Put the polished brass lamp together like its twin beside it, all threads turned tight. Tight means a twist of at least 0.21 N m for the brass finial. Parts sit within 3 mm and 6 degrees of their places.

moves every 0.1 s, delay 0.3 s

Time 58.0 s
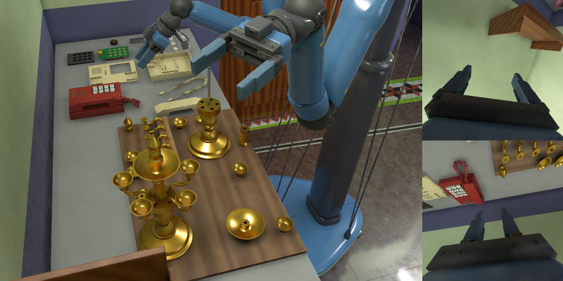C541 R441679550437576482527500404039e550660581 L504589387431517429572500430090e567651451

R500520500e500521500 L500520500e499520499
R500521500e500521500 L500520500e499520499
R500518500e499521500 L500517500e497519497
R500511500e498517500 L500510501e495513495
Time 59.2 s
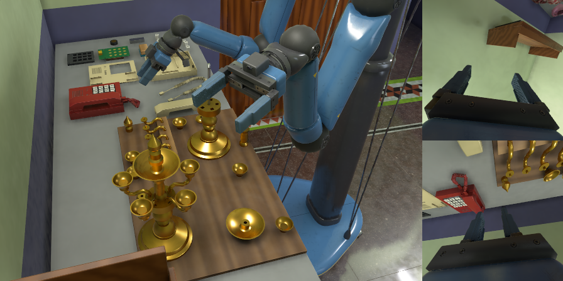C541 R441694550437576482527500404039e550678581 L504604387431517429572500430090e566668450

R514518468504500485500
R517521462505500483500
R517522459505500482500
R518522459505500481500
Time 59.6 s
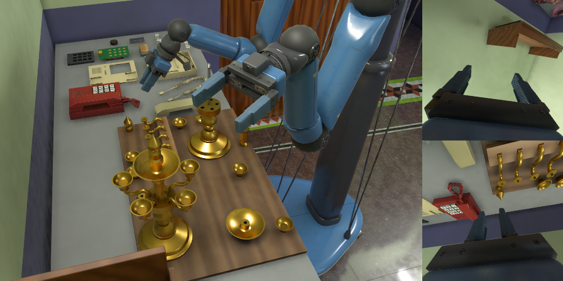C541 R444697544445582484527500404030e547678578 L504604387431517429572500430090e566668450

R519522459505500480500
R519521459505500480500
R518520459505500481500
R517520462504500482500
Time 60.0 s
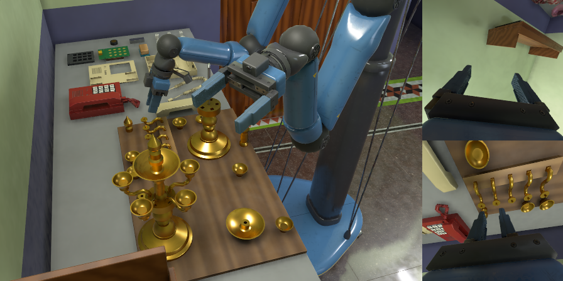C541 R453708524472596492527500404030e537673569 L504604387431517429572500430090e566668450

R515520466504500484500
R511518477503500489500
R507514487501500494500
R504508495
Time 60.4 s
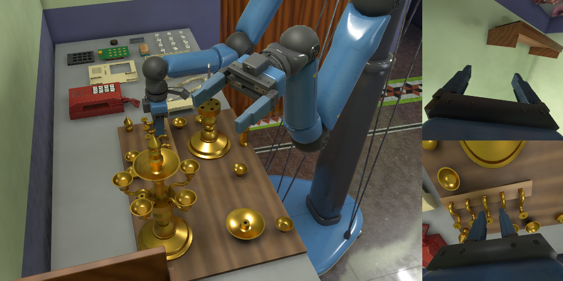C541 R459716509497600499527500404030e526664556 L504604387431517429572500430090e566668450

hold
R500500501
hold
hold
